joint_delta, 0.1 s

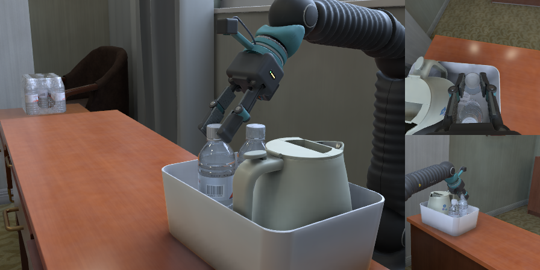R joints -14 -4 88 0 51 0, 601 131 181, 69 17 -71, 24 -97 0, 30. Torso joints 138. Camera 919 716 335, -43 -87 -24, -89 45 0

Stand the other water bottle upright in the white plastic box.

R500498518500484500534
